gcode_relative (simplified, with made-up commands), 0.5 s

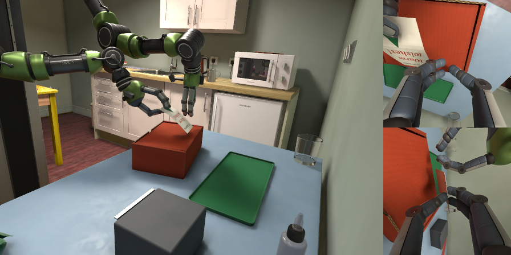R 572 -1 178, 95 -2 -31, 31 0 95, 0, tips 0 -7 144, 12 7 146, -12 7 146. L 642 75 156, 0 -10 -99, 2 99 -10, 5, tips 0 11 145, 12 -11 147, -12 -10 147. Base. Camera 807 -713 358, -18 93 -31, 97 21 7

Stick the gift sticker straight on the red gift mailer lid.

T1 G91 G1 X-6.0 Y0.7 Z-30.4
T2 G91 G1 X3.0 Y-48.3 Z-15.4 A-0.4 B0.1 C-0.3 S0.0
T2 M100 (thumb) 0.0 -7.5 -0.2
T2 M100 (index) 0.0 6.5 -0.8
T2 M100 (middle) 0.0 5.7 -0.4
